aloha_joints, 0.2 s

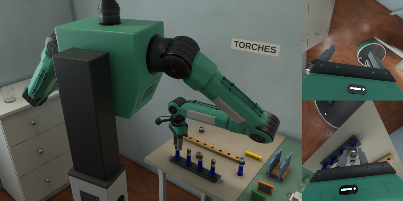R joints 24 45 -78 129 32 -88 -57, 276 -160 873, 0 0 -100, 69 73 0, 35. L joints 2 44 5 110 47 -110 10, 453 479 993, 0 0 -100, 0 -100 0, 110. Torso joints 816. Base. Camera -763 -580 1661, 79 42 -44, 45 -89 -4
[0.041, 0.761, 0.094, 1.913, 0.813, -1.920, 0.180, 1.00, 0.418, 0.794, -1.363, 2.251, 0.557, -1.542, -1.001, 0.32, 0.816, 0.000, 0.000, 0.000]

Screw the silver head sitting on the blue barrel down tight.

[0.041, 0.761, 0.094, 1.913, 0.813, -1.920, 0.180, 1.00, 0.542, 0.805, -1.500, 2.252, 0.591, -1.493, -1.463, 0.32, 0.816, 0.000, 0.000, 0.000]
